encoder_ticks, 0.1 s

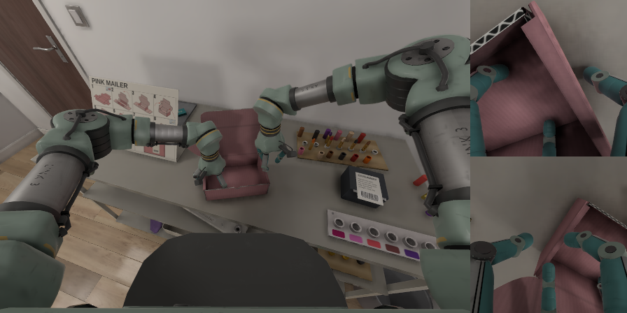R joints 105 17 -126 92 -100 76 129, 520 -122 108, 1 -12 -99, -12 99 -12, 45, tips 0 -30 147, 27 15 147, -26 15 147. L joints 83 22 -108 92 -121 81 147, 497 80 16, 1 -3 -100, -13 99 -3, 100, tips 0 55 146, 53 -31 146, -50 -28 146. Torso joints 382. Base. Head 0 49. Camera 103 0 613, 66 0 -75, 0 -100 0
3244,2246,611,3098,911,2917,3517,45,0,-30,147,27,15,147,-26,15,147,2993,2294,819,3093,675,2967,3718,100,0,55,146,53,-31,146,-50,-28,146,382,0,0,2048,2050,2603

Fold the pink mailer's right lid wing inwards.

3243,2245,611,3095,912,2918,3514,45,0,-31,147,27,15,147,-26,16,147,2986,2284,806,3084,665,2969,3721,84,0,56,146,41,-25,147,-41,-28,147,381,0,0,2048,2050,2603
